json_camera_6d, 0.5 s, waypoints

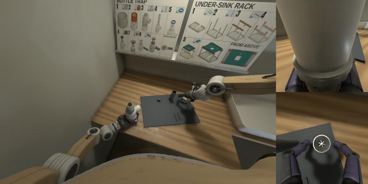R 367 41 715, 10 16 98, 98 15 -13, 68, tips 0 -42 146, 0 42 147. L -10 150 668, 79 -42 43, 60 62 -51, 1, tips 0 14 140, 0 -4 141. Base. Camera 639, 0 -63 -77
{"right": {"position": [0.367, 0.041, 0.715], "rotation": [0.171, -0.975, 0.139, 0.980, 0.154, -0.127], "gripper": 0.068, "thumb": [0.000, -0.042, 0.146], "index": [0.000, 0.042, 0.147]}, "left": {"position": [-0.010, 0.150, 0.668], "rotation": [0.053, -0.664, -0.746, 0.605, 0.616, -0.505], "gripper": 0.001, "thumb": [0.000, 0.014, 0.140], "index": [0.000, -0.004, 0.141]}, "base": [0.000, 0.000, 0.000]}

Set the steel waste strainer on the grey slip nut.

{"right": {"position": [0.365, 0.056, 0.733], "rotation": [0.171, -0.975, 0.139, 0.980, 0.154, -0.126], "gripper": 0.068, "thumb": [0.000, -0.043, 0.146], "index": [0.000, 0.042, 0.147]}, "left": {"position": [-0.010, 0.150, 0.668], "rotation": [0.053, -0.665, -0.745, 0.605, 0.615, -0.506], "gripper": 0.000, "thumb": [0.000, -0.006, 0.129], "index": [0.000, 0.010, 0.135]}, "base": [0.000, 0.000, 0.000]}
